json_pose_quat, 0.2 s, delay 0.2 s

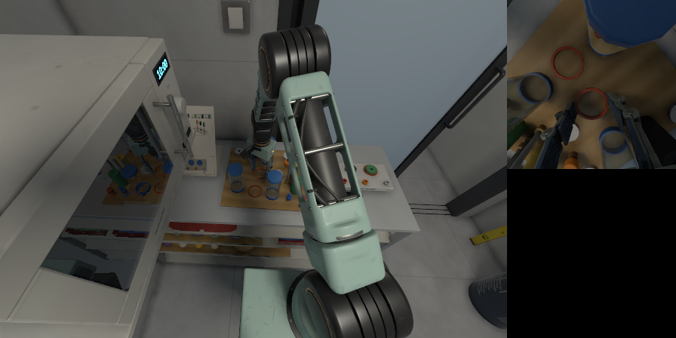R 529 138 48, 0 0 -100, 50 87 0, 57. Base. Camera -5 139 760, 61 3 -79, 5 -100 0
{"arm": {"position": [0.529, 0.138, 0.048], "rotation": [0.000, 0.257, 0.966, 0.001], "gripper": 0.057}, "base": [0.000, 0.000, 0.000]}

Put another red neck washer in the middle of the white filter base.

{"arm": {"position": [0.531, 0.126, 0.147], "rotation": [-0.001, 0.257, 0.966, 0.000], "gripper": 0.053}}
